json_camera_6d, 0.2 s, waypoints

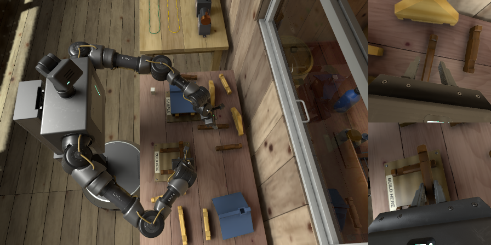R -10 196 1424, -5 -12 99, 100 -6 4, 22. L 177 3 1521, 41 38 83, 5 90 -44, 48. Base. Camera 1428, 1 -44 -90
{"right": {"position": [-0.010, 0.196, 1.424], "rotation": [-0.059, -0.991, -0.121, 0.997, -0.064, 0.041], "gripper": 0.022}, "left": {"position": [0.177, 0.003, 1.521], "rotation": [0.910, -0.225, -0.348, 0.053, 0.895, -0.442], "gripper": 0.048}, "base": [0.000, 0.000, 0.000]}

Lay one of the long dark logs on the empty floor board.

{"right": {"position": [-0.010, 0.202, 1.438], "rotation": [-0.058, -0.991, -0.121, 0.997, -0.064, 0.042], "gripper": 0.000}, "left": {"position": [0.187, 0.013, 1.544], "rotation": [0.910, -0.226, -0.348, 0.053, 0.895, -0.443], "gripper": 0.048}, "base": [0.000, 0.000, 0.000]}
